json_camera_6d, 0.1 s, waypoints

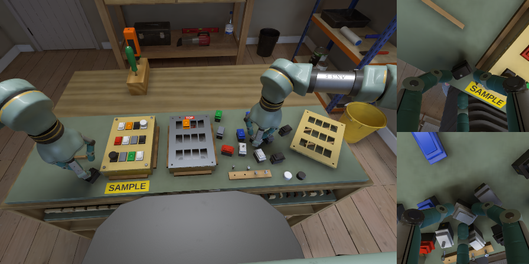R 199 15 648, 0 61 79, 64 61 -47, 32, tips 0 -24 146, 21 12 146, -21 12 147. L -325 95 536, 0 61 79, 40 -73 56, 38, tips 0 27 147, 23 -13 146, -23 -14 147. Base. Head -4 52. Camera 577, 0 -61 -79
{"right": {"position": [0.199, 0.015, 0.648], "rotation": [0.772, -0.503, 0.389, 0.636, 0.613, -0.469], "gripper": 0.032, "thumb": [0.000, -0.024, 0.146], "index": [0.021, 0.012, 0.146], "middle": [-0.021, 0.012, 0.147]}, "left": {"position": [-0.325, 0.095, 0.536], "rotation": [-0.917, -0.317, 0.244, 0.400, -0.729, 0.556], "gripper": 0.038, "thumb": [0.000, 0.027, 0.147], "index": [0.023, -0.013, 0.146], "middle": [-0.023, -0.014, 0.147]}, "base": [0.000, 0.000, 0.000], "head": [-0.067, 0.909]}

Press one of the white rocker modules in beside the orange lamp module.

{"right": {"position": [0.200, 0.015, 0.649], "rotation": [0.778, -0.496, 0.385, 0.628, 0.618, -0.473], "gripper": 0.027, "thumb": [0.000, -0.020, 0.146], "index": [0.018, 0.011, 0.147], "middle": [-0.017, 0.009, 0.147]}, "left": {"position": [-0.325, 0.095, 0.536], "rotation": [-0.923, -0.305, 0.235, 0.385, -0.732, 0.562], "gripper": 0.038, "thumb": [0.000, 0.027, 0.147], "index": [0.024, -0.014, 0.146], "middle": [-0.023, -0.014, 0.146]}, "base": [0.000, 0.001, 0.000], "head": [-0.067, 0.909]}
